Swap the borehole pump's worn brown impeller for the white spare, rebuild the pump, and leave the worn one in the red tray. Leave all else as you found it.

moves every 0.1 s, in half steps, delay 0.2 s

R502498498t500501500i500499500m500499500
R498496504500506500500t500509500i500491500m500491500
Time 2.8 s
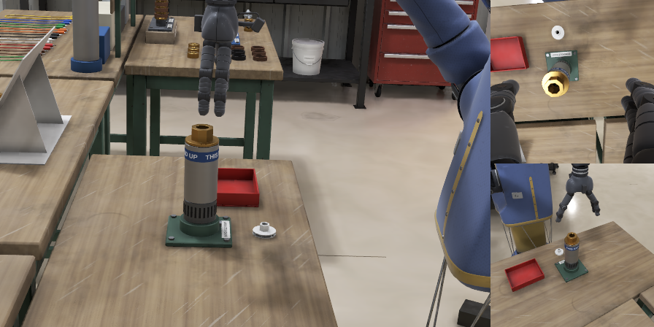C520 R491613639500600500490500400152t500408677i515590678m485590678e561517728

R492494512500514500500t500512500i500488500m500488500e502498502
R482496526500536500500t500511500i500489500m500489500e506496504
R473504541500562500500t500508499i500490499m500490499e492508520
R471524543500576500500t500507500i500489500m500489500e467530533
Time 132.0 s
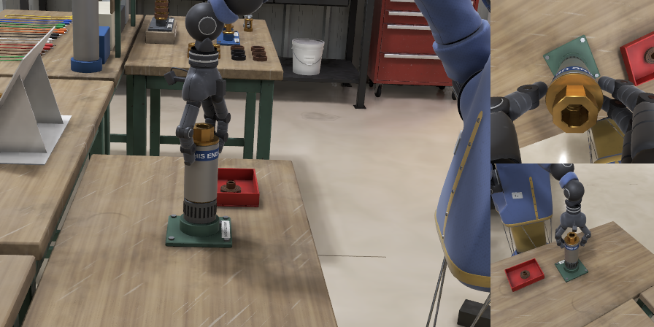C520 R483645649500600500525499597073t500451676i515547678m485547678e574508709

R504496498500400502500e508498480
R502498500500406500500e496502498
R502498500500408500500e494504502
R502498498500408500500t500503500i500497500m500497500e494504504
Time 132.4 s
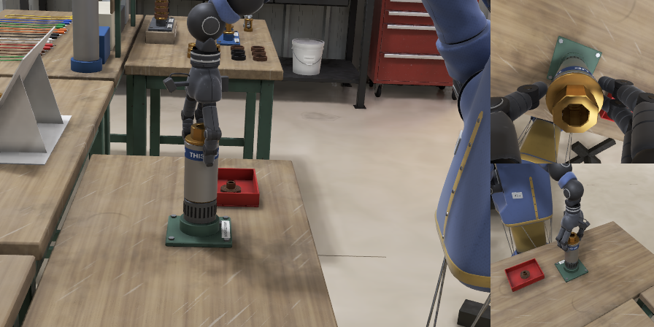C520 R484645649500600500452500588073t500451676i515547678m485547678e577507704

R502496498500416500500t500505500i500495500m500495500e488506514
R502496498500426500500t500505500e486506514
R502498500500456500500t500505500i500495500m500495500
Rt500500501i500495500m500501500
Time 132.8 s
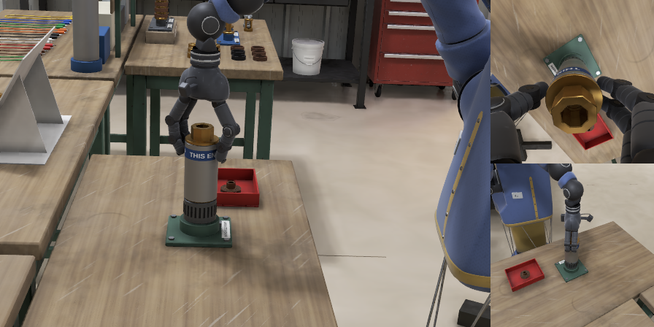C520 R483645650500600500409500542066t500455676i515544678m485544678e576507706

R502498496500524500500t500505500i500496500m500496500
R502500496500558500500t500519496i500487498m500486498
R502500498500584500500t500531491i500477495m500475495
R502498498500600500500t500533489i500474494m500472493
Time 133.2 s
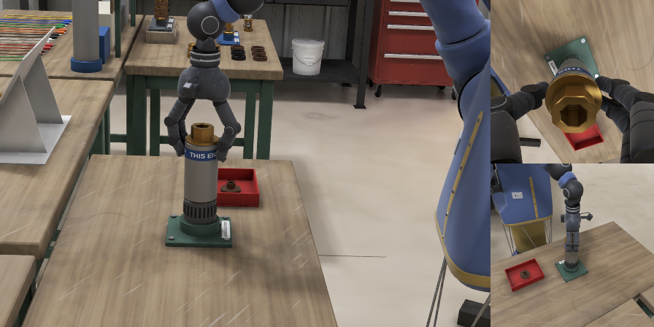C520 R483645649500600500416500554063t500458677i515542678m485543678e574508709

R500498498500606500500t500535488i500472493m500470492
R502498498500608500500t500534489m500470493
R502498498500606500500
R502498498500606498500e463528533
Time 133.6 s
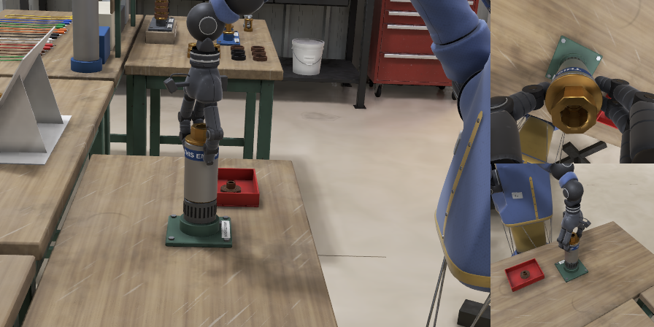C520 R483645649499600500479500598060t500459676i515541678m485542678e567512718

R502498498500608498500
R502498498500606500500
R502498498500606500500
R502498498500606500500e463534529
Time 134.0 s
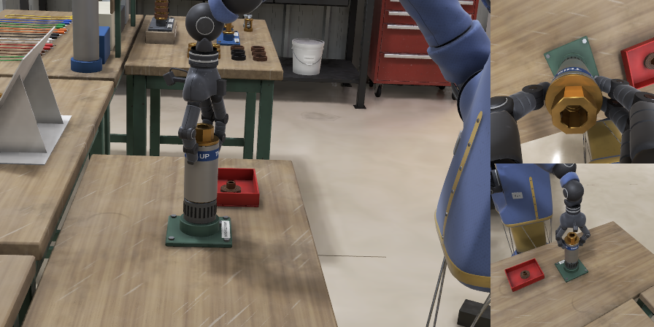C520 R483645649500600500556500583060t500459676i515541678m485542678e560517726

R502498498500606500500
R502498496500604500500
R502498496500602500500e468534523
R502498496500602500500
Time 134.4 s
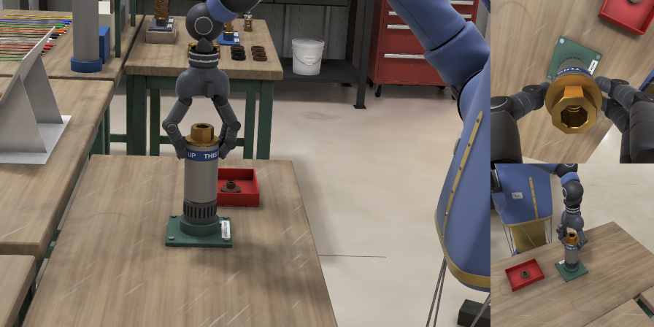C520 R483645650500600500598500518060t500459676i515541678m485542678e553525734

R502498496500602500500e470534519
R502498496500602500500
R502498496500602500500
R502498496500602500500e474534516
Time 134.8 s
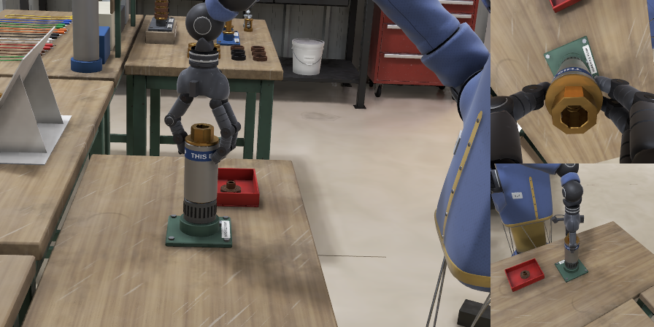C520 R483645650500600500583500444060t500459676i515541678m485542678e547531739

R502498496500600500500
R502498496500600500500
R500498496500598500500e476530510
R500498496500596500500
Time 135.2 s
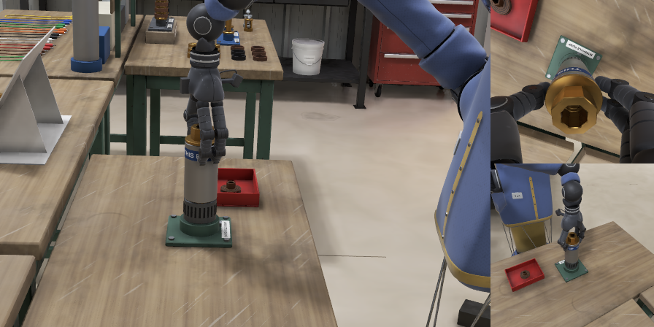C520 R483646650500600500521500402060t500459676i515541678m485542678e542538743

R500498496500596500500
R500498496500598500500e480530506
R500498496500596500500t500528492i500478495m500476495e486520502
R500498496500588500500t500511498i500491499m500491499e502496494
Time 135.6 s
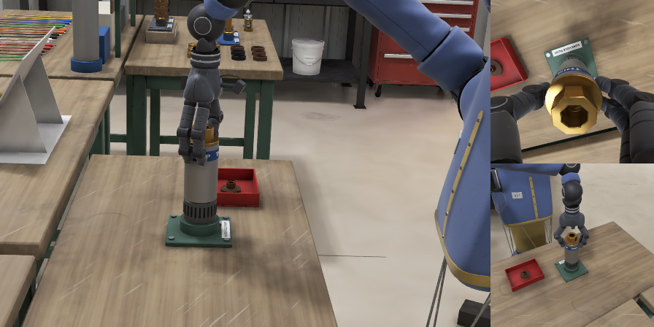C520 R484646650500600500450500413060t500459676i515541678m485542678e538544745

R500498498500574500500t500499500i500501500m500501500e518470484
R500498498502546500500t500498500i500502500m500502500e518472484
Rt500498500i500503500m500503500
R500498498500502500500t500497500i500504500m500504500
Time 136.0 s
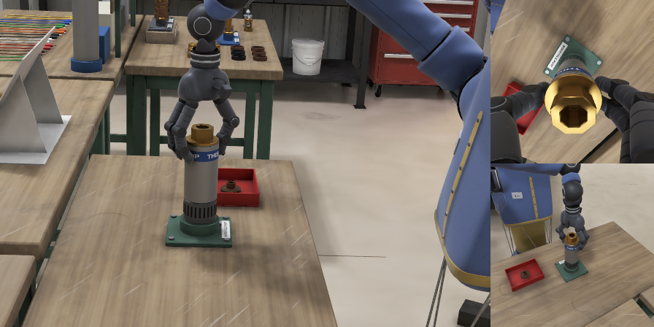C520 R484645650500600500413500451065t500456676i515543678m485544678e540540743

Rt500495500i500505500m500504500
R502498498i500503500m500502500
R502498498500496500500
R502498498500474500500t500499500e512482490
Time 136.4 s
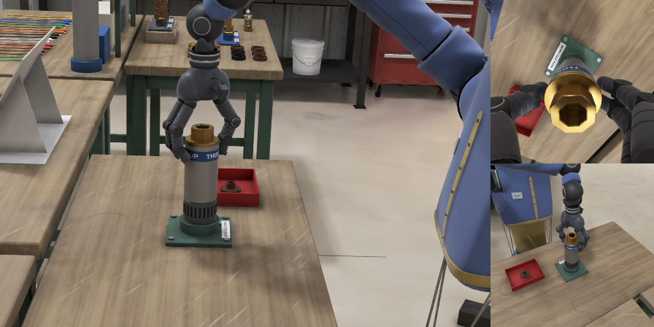C520 R483646650500600500413500452073t500452676i515547678m485547678e540540743

R502498498500446502500
R504496496500422502500e520472484
R502498498500408500500
R500496498500402500500e522472480
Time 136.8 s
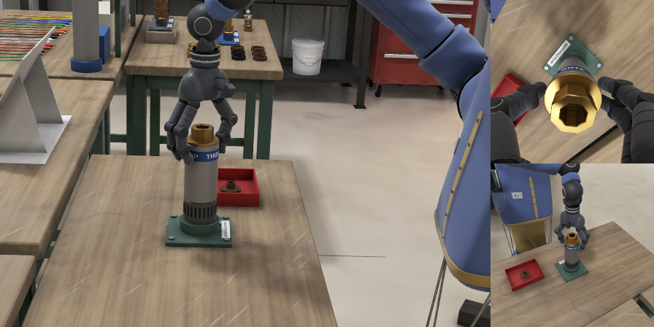C520 R484646650500600500435500424074t500451676i515547678m485547678e544535741

R500498500500402500500
R500498498500400500500e522472478
R500498498500398500500
R500496496500396500500e524470474
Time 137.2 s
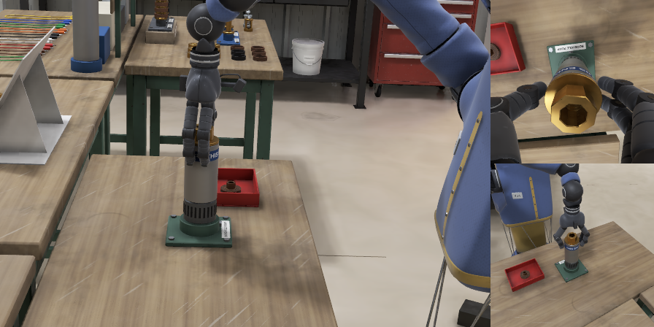C520 R483646650500600500505500400074t500451676i515547678m485547678e549529737

R500496498500394500500
R500498498500396500500e527472473
R500498496500398500500
R502498496500396502500e529474469
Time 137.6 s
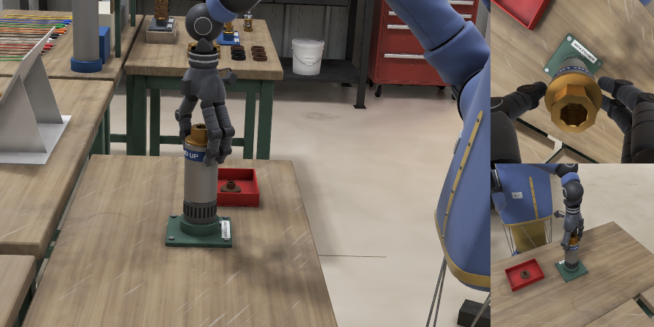C520 R483646650500600500574500433074t500451676i515547678m485547678e556522731

R502498496498396502500
R502496496498396500500e529476467
R500496498500396500500
R502498496500396502500
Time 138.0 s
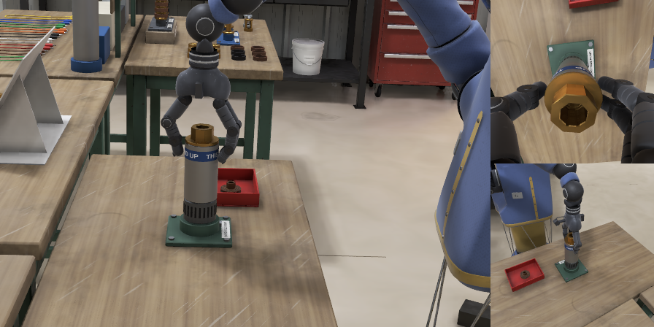C520 R483646650500600500600500506074t500451676i515547678m485547678e563515724

R504498496500398500500
R502498498500398500500e527482457
R502498498500398500500
R504496498500396500500
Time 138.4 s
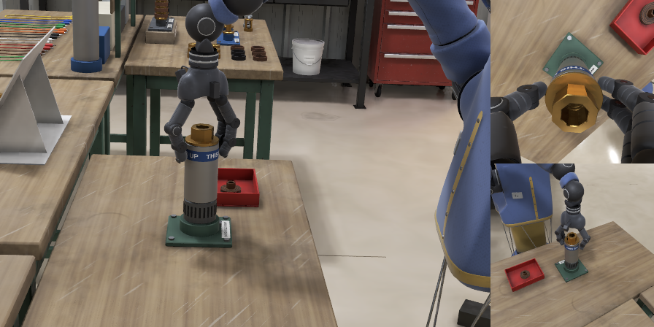C520 R483646649500600500567500575074t500451676i515547678m485547678e569511715

R504496498498396500500t500502500i500498500m500498500
R504498498498406500500t500505500i500495500m500495500e510496478
R502498498500422502500e494504506
R502498498500450502500t500505500i500495500m500495500e484508518
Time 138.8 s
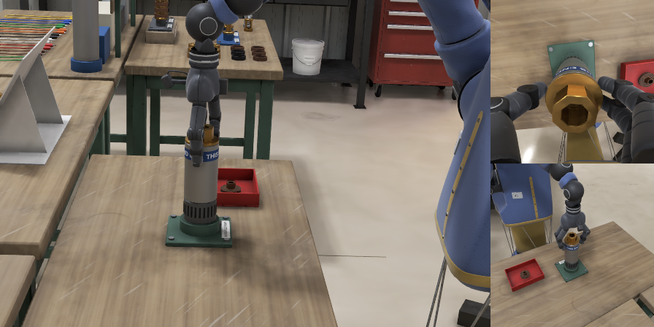C520 R483646649501600500497500600071t500453676i515546678m485546678e575508707

Rt500505500i500500501m500499500
R502498496500516500500t500502500i500499500m500498500e473516527
R502498496500548500500t500515497i500488498m500488498e449532559
R500500498500574500500t500527493i500477495m500477495e443538565
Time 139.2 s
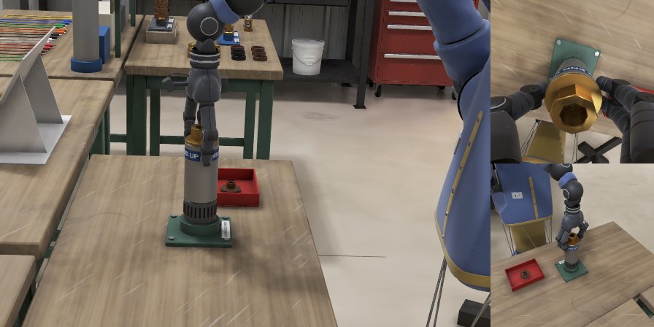C520 R483646649500600500480500598066t500457676i515544678m485545678e572509712

R500498500500594500500t500533490i500471493m500471493
R500498498500602500500i500473494
R500498498500602500500t500534489i500472493m500472493
R500498498502602500500t500534489e466530525
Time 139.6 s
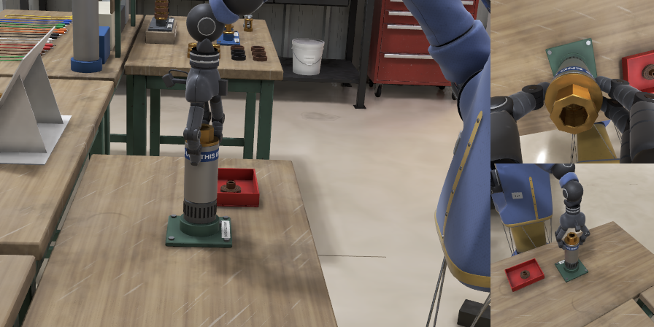C520 R483646649500600499543501590060t500459676i515542678m485542678e562516724

R500498498500602498500
R502498498500602500500e468532525
R502498498500602500500
R502498498502602500500
